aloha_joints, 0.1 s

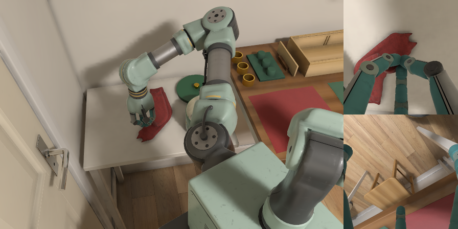R joints 88 4 -78 107 -133 127 148, 379 59 154, 0 0 -100, 0 100 0, 142, tips 0 -82 147, 71 41 147, -71 41 147. L joints 110 45 92 127 65 81 3, 16 569 82, 0 0 -100, -95 -30 0, 0, tips 0 6 147, 7 -3 148, -8 -3 146. Torso joints 296. Base. Camera -197 -73 884, 30 58 -75, 87 -50 -4
[1.921, 0.785, 1.606, 2.212, 1.139, 1.419, 0.051, 0.00, 0.000, 0.006, 0.147, 0.007, -0.003, 0.148, -0.008, -0.003, 0.146, 1.542, 0.077, -1.368, 1.872, -2.324, 2.212, 2.582, 1.00, 0.000, -0.082, 0.147, 0.071, 0.041, 0.147, -0.071, 0.041, 0.147, 0.296, 0.000, 0.000, 0.000]

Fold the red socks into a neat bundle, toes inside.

[1.925, 0.714, 1.574, 2.177, 1.067, 1.456, 0.150, 0.07, 0.000, -0.010, 0.137, -0.015, 0.009, 0.132, 0.010, 0.005, 0.134, 1.542, 0.077, -1.368, 1.873, -2.324, 2.212, 2.582, 1.00, 0.000, -0.082, 0.147, 0.071, 0.041, 0.147, -0.071, 0.041, 0.147, 0.296, 0.000, 0.000, 0.000]
